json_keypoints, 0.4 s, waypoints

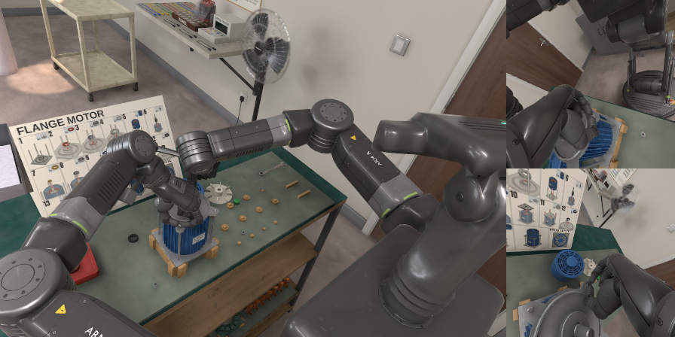R 531 -53 1047, 0 0 -100, 69 -72 0, 0, tips 18 35 107, 19 55 108, 7 44 64, -10 43 56, -22 41 52. L 433 47 1045, 0 -1 -100, 65 76 -1, 0, tips 18 -36 107, 19 -56 108, 7 -45 63, -10 -43 56, -22 -42 51. Base. Camera -4 337 1664, 52 -59 -62, -64 -75 17
{"right": {"points": [530.5, -53.8, 1166.8, 523.9, -46.3, 1046.8, 537.7, -60.7, 1046.8], "thumb": [17.6, 34.8, 106.5], "index": [18.7, 55.2, 107.9], "middle": [6.7, 44.3, 63.7], "ring": [-9.7, 43.2, 56.5], "little": [-21.9, 41.4, 51.6]}, "left": {"points": [433.7, 47.6, 1164.8, 440.0, 54.1, 1044.7, 426.9, 39.0, 1044.9], "thumb": [18.2, -35.7, 106.5], "index": [18.6, -56.0, 107.8], "middle": [6.5, -44.6, 62.8], "ring": [-10.5, -43.5, 56.1], "little": [-22.0, -42.1, 50.7]}, "base": [0.0, 0.0, 0.000]}

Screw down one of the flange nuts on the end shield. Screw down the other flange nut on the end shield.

{"right": {"points": [530.4, -53.7, 1164.7, 523.0, -46.8, 1044.7, 538.2, -59.9, 1044.7], "thumb": [18.6, 38.7, 104.6], "index": [19.8, 51.1, 105.9], "middle": [6.7, 45.3, 62.7], "ring": [-9.8, 43.4, 56.1], "little": [-21.9, 41.3, 50.6]}, "left": {"points": [432.9, 46.9, 1163.7, 439.0, 55.1, 1043.7, 427.4, 38.8, 1043.7], "thumb": [18.2, -39.7, 104.5], "index": [19.6, -52.0, 105.9], "middle": [6.6, -44.6, 62.8], "ring": [-10.7, -43.7, 56.1], "little": [-21.6, -42.1, 50.6]}, "base": [0.0, 0.1, 0.000]}
